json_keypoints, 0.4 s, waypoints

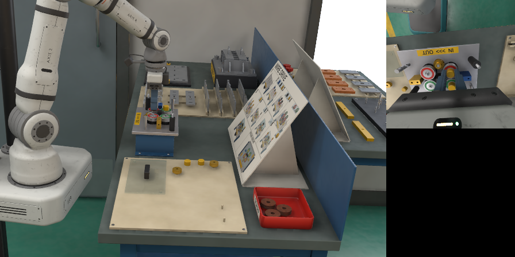R 344 301 106, 0 0 -100, -16 99 0, 19. Base. Camera 641 -1261 685, -10 92 -38, 99 13 6
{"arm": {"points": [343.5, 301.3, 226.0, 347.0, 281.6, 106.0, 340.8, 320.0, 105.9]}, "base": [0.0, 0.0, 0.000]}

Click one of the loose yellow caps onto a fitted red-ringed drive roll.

{"arm": {"points": [343.8, 301.7, 230.0, 348.0, 274.2, 110.2, 339.8, 327.4, 109.8]}, "base": [0.6, 0.0, 0.000]}
